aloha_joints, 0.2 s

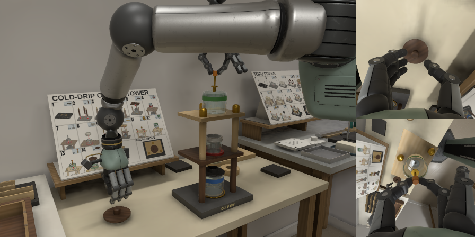R joints 140 7 -103 104 -70 46 3, 405 39 448, 1 -1 -100, -99 -13 0, 11, tips 0 -15 144, 23 89 140, 0 14 146, -23 86 142. L joints 95 37 -125 78 -59 10 -59, 592 315 83, 0 0 -100, 98 -21 0, 36, tips 0 28 145, 23 -26 146, 0 -26 146, -23 -26 147. Torso joints 807. Base. Camera -13 815 466, 58 -79 -20, -81 -59 -1
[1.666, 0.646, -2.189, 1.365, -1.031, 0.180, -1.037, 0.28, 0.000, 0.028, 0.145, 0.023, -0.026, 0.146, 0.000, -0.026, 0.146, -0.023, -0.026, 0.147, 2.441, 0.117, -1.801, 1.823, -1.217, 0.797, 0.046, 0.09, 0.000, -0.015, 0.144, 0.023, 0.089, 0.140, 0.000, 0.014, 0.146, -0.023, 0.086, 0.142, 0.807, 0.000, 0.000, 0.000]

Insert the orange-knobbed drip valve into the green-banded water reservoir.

[1.668, 0.646, -2.188, 1.368, -1.033, 0.180, -1.034, 0.28, 0.000, 0.027, 0.144, 0.023, -0.026, 0.147, 0.000, -0.026, 0.147, -0.023, -0.026, 0.146, 2.378, 0.117, -1.821, 1.882, -1.157, 0.707, 0.112, 0.00, 0.000, -0.008, 0.141, 0.023, 0.089, 0.140, 0.000, 0.002, 0.141, -0.023, 0.086, 0.142, 0.806, 0.000, 0.000, 0.000]
